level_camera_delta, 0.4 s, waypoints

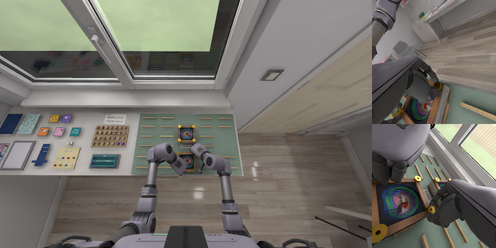R 58 848 122, -3 100 3, -65 -4 76, 7, tips 15 31 124, 22 62 125, 5 44 65, -12 41 58, -27 39 53. L -44 848 18, 4 100 -3, -71 4 71, 6, tips 15 -31 124, 22 -61 125, 5 -44 64, -12 -41 57, -27 -39 53. Base. Head 0 69. Camera 924, 0 93 36, 100 0 0

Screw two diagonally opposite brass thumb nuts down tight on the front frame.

R500501501500501499493t501506499i500494498m500500500r500501500l500500500 L500499499499500500494t501491498i499507498m500499498r500499498l500500499 B500500500 E499500
